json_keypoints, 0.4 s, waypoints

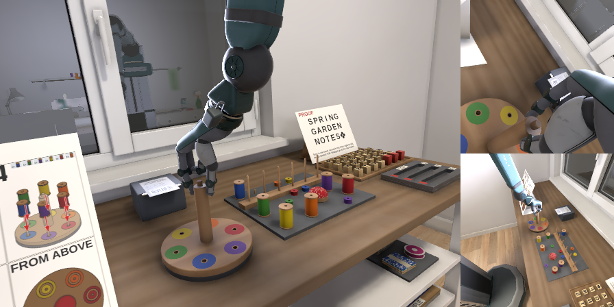R 555 276 134, -1 0 -100, 89 46 -1, 10, tips 11 28 125, 22 61 126, 7 45 70. Base. Camera 97 427 323, 87 -42 -26, -45 -89 -9
{"arm": {"points": [555.8, 275.7, 253.6, 541.9, 268.7, 133.7, 568.3, 282.5, 133.6], "thumb": [11.2, 28.3, 124.7], "index": [21.6, 61.4, 125.5], "middle": [6.5, 44.6, 70.1]}, "base": [0.0, 0.0, 0.000]}

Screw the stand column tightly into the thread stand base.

{"arm": {"points": [555.7, 275.9, 254.1, 540.6, 268.4, 134.2, 569.5, 283.4, 134.0], "thumb": [17.9, 25.4, 124.7], "index": [14.4, 65.1, 125.4], "middle": [6.5, 44.6, 69.2]}}
